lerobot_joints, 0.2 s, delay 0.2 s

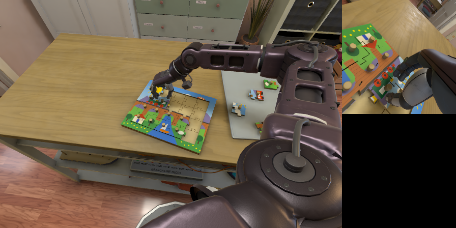R joints 70 72 -85 104 94 -42 -19, 473 -253 53, -2 2 -100, 70 71 0, 30, tips 13 18 104, 20 60 106, 6 60 105, -8 34 54, -18 33 48. Torso joints 620. Base. Head -34 55. Camera 111 -44 530, 47 -32 -82, -57 -82 0
{"j1.pos": 70.3, "j2.pos": 71.7, "j3.pos": -85.4, "j4.pos": 103.6, "j5.pos": 94.0, "j6.pos": -42.4, "j7.pos": -19.4, "grip.pos": 37, "thumb_x.pos": 12.5, "thumb_y.pos": 17.6, "thumb_z.pos": 104.3, "index_x.pos": 19.6, "index_y.pos": 60.3, "index_z.pos": 105.8, "middle_x.pos": 5.5, "middle_y.pos": 59.9, "middle_z.pos": 104.8, "ring_x.pos": -8.1, "ring_y.pos": 33.9, "ring_z.pos": 53.5, "little_x.pos": -18.0, "little_y.pos": 33.1, "little_z.pos": 47.9, "t1.pos": 619.6, "forward.pos": 0.0, "left.pos": 0.0, "turn_left.pos": 0.0, "pan.pos": -34.5, "tilt.pos": 54.9}

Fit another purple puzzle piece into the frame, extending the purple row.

{"j1.pos": 70.1, "j2.pos": 86.7, "j3.pos": -84.5, "j4.pos": 114.9, "j5.pos": 85.8, "j6.pos": -40.3, "j7.pos": -2.9, "grip.pos": 37, "thumb_x.pos": 12.5, "thumb_y.pos": 18.0, "thumb_z.pos": 103.8, "index_x.pos": 19.9, "index_y.pos": 60.8, "index_z.pos": 105.8, "middle_x.pos": 5.5, "middle_y.pos": 60.9, "middle_z.pos": 104.8, "ring_x.pos": -8.1, "ring_y.pos": 33.9, "ring_z.pos": 54.7, "little_x.pos": -18.1, "little_y.pos": 32.8, "little_z.pos": 49.6, "t1.pos": 619.6, "forward.pos": -0.1, "left.pos": -0.1, "turn_left.pos": 0.0, "pan.pos": -34.5, "tilt.pos": 54.9}
